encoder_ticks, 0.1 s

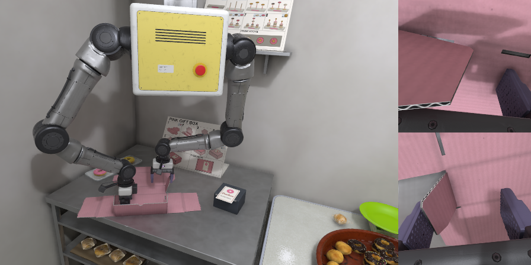R joints 12 10 -81 85 14 -75 78, 196 47 68, 0 5 -100, 1 100 5, 83. L joints -17 36 -58 96 4 -57 -28, 86 208 15, 0 0 -100, 100 -1 0, 90. Torso joints 695. Base. Camera -911 87 722, 92 -18 -34, -17 -98 5
2182,2157,1129,3020,2206,1189,2940,83,1857,2454,1393,3135,2091,1402,1726,90,695,0,0,2048

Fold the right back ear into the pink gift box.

2183,2126,1131,2998,2204,1186,2940,52,1858,2447,1390,3114,2087,1414,1725,90,694,0,0,2048
